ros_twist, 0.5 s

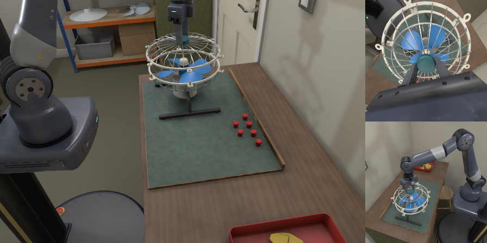R 476 280 1083, 0 0 -100, 38 92 0, 47. Base. Camera 474 -633 1465, -1 77 -64, 100 -2 -4

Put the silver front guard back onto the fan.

twist: {linear: {x: 0.002, y: -0.001, z: -0.026}, angular: {x: 0.00, y: 0.00, z: 0.00}}
gripper: {position: 0.037}
cmd_vel: {linear: {x: 0.000, y: 0.000}, angular: {z: 0.000}}
